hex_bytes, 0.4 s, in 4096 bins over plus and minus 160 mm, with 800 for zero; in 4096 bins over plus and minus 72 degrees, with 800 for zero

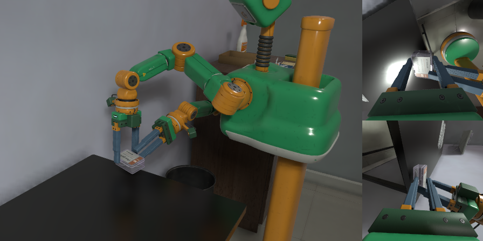R -94 471 935, -61 37 -70, -26 -93 -26, 22. L -134 482 927, 1 99 -14, 67 10 74, 55. Camera 519, 2 36 93, 100 -6 0

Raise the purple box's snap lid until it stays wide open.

7DE83B7EA800800800B99800800800800800800702
